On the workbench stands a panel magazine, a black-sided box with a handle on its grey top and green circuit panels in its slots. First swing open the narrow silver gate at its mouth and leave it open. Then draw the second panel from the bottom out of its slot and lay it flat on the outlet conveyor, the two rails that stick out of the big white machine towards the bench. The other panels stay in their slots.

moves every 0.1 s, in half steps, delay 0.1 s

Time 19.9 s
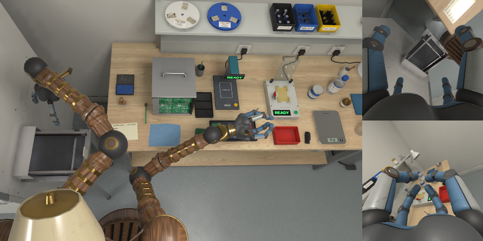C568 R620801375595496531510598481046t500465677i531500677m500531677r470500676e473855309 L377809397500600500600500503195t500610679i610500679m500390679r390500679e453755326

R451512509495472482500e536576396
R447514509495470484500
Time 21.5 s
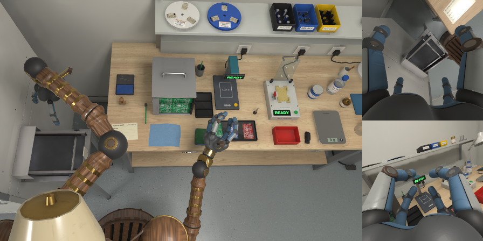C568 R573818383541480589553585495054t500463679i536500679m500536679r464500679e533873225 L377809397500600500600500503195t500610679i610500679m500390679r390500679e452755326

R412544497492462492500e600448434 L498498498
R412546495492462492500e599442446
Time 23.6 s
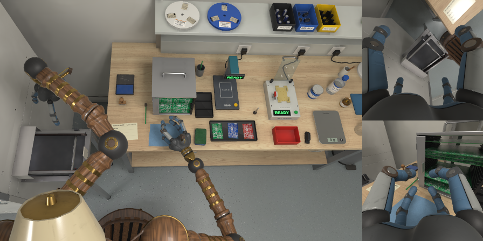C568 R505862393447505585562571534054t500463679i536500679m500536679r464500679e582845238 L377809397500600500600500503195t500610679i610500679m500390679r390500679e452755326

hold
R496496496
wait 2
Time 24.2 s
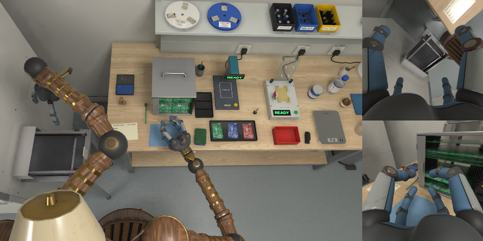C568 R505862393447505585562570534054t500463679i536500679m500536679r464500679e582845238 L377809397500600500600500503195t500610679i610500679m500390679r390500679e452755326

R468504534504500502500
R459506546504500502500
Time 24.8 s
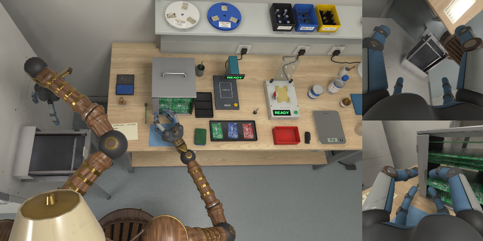C568 R494863409447501585560571537054t500463679i536500679m500536679r464500679e572854253 L377809397500600500600500503195t500610679i610500679m500390679r390500679e452755326

R486498531
R487496519
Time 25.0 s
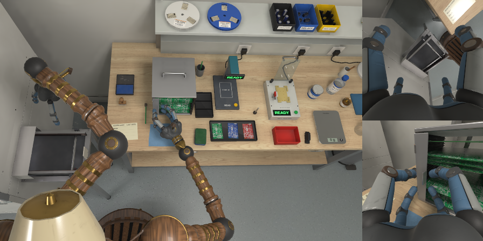C568 R493864413447501585560571537054t500463679i536500679m500536679r464500679e571854257 L377809397500600500600500503195t500610679i610500679m500390679r390500679e452755326

R483496509
R484496501
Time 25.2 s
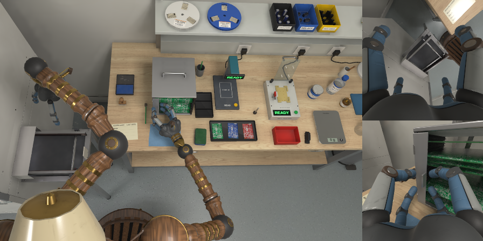C568 R491863414447501585560571537054t500463679i536500679m500536679r464500679e571854259 L377809397500600500600500503195t500610679i610500679m500390679r390500679e452755326

R484498495
R487498491
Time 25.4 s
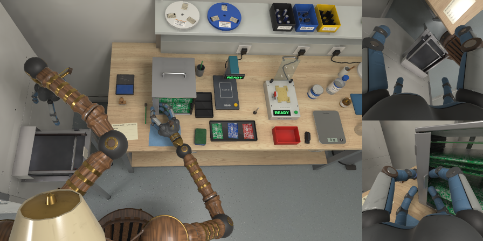C568 R490863414448501585561571537054t500463679i537500679m500537679r464500679e571854260 L377809397500600500600500503195t500610679i610500679m500390679r390500679e452755326

R487498487
R487494481
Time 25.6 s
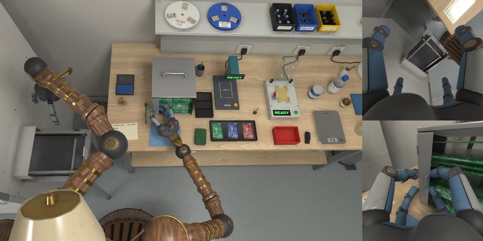C568 R489863413448501585561571536056t500463679i539502680m502539679r464500679e571854259 L378809397500600500600500503195t500610679i610500679m500390679r390500679e452755326

R485490475m497498499
R484484469i496496499m496496499
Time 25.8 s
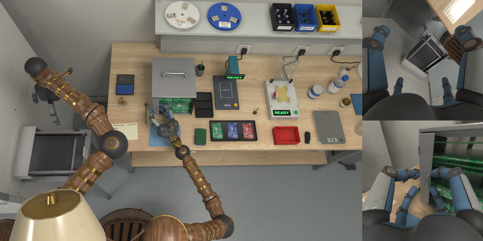C568 R489863411448501586561571536058t500463679i540504680m503541680r464500679e572853258 L378809397500600500600500503195t500610679i610500679m500390679r390500679e452755326

R480476469i495495498m496494498 L496498496
R476472472i494494498m495492498
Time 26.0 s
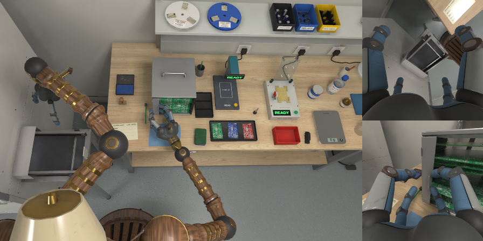C568 R488861408448501586561571536058t500463679i538503679m501541680r464500679e575851257 L378809397500600500600500503195t500610679i610500679m500390679r390500679e452755326

R473472478502498500500i496494499m497493498
R471476482i498495500m498495499
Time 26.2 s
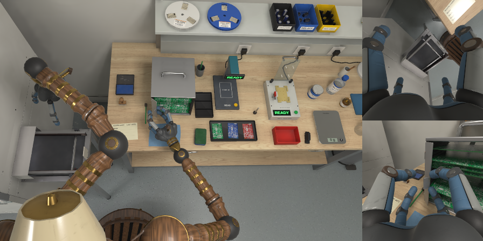C568 R486858406448500586561571537053t500463679i535499678m498536679r464500679e577849257 L377809397500600500600500503195t500610679i610500679m500390679r390500679e452755326

R475482486i500499500m500498499
R477488489i502502500m502502500
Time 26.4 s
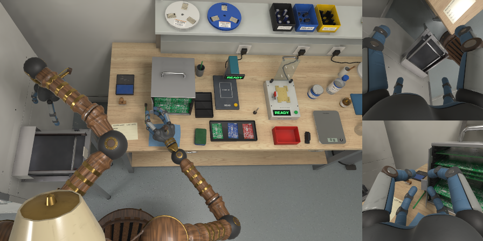C568 R483856404448500585561570537051t500463679i535497678m498534678r464500679e578847259 L377809397500600500600500503195t500610679i610500679m500390679r390500679e452755326

R481492491i502502501m502503501 L500498496
R497494480i502502501
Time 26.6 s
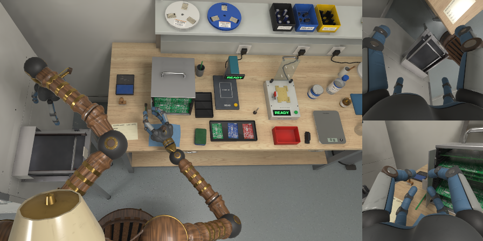C568 R481856404448500585561570537053t500463679i536499678m499536678r464500679e579847260 L377809397500600500600500503195t500610679i610500679m500390679r390500679e452755326

R518498469
R538512474498510500500
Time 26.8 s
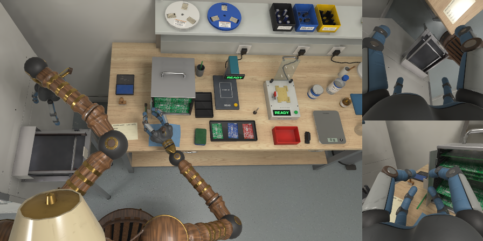C568 R483856401448500585561570537054t500463679i537500679m500536679r464500679e580847255 L378809397500600500600500503195t500610679i610500679m500390679r390500679e452755326

R551522487496522500500e496508464
R554530501494528498500e491510477
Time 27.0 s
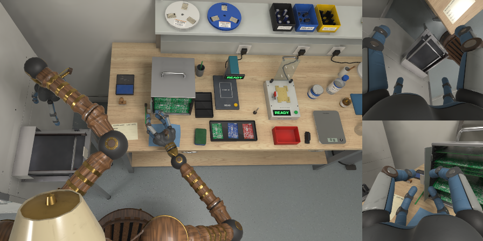C568 R489858399455501589563571531054t500463679i537500679m500537679r464500679e579847251 L377809397500600500600500503195t500610679i610500679m500390679r390500679e452755326

R551534513494530498500e488512493 L498500500
R549536517494532498500
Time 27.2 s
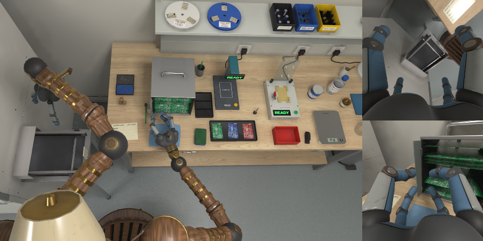C568 R495862401465504594567571522054t500463679i537500679m500537679r464500679e578849249 L377809397500600500600500503195t500610679i610500679m500390679r390500679e452755326

R549534517494532498500
R547534515494532498500
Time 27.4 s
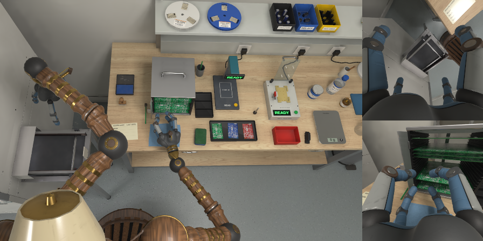C568 R501866403477506597569571512054t500463679i537500679m500537679r464500679e576851249 L377809397500600500600500503195t500610679i610500679m500390679r390500679e452755326

R545532515494530498500
R535526512494524498500
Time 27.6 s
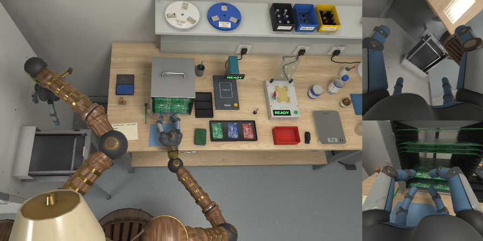C568 R507870405488508599571571503054t500463679i537500679m500537679r464500679e573853249 L378809397500600500600500503195t500610679i610500679m500390679r390500679e452755326

R524516507496518500500
R512508503498512500500
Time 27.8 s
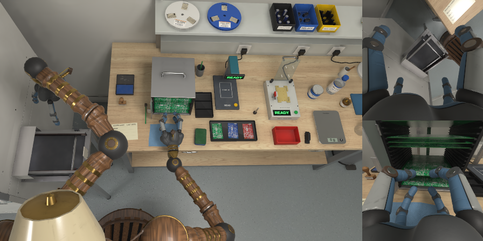C568 R510872406495510599571571497054t500463679i537500679m500537679r464500679e571855250 L378809397500600500600500503195t500610679i610500679m500390679r390500679e452755326

R506502500
hold
